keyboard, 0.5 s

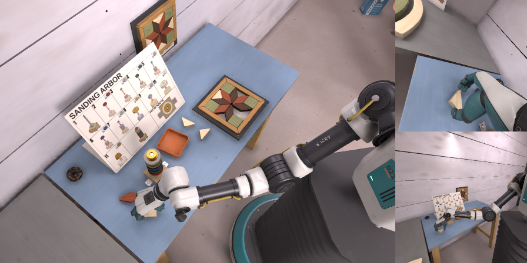R -135 1021 234, 0 100 0, -94 0 -35, 49, tips 15 15 124, 24 79 125, 6 79 125, -10 40 66, -22 39 59. Base. Camera 1051, 2 88 48, 100 -3 0

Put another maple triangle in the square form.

> f8 s1 x14 thumb 0 6 0 index 0 -7 0 middle 0 -7 0 ring 0 0 -2 little -1 0 -1
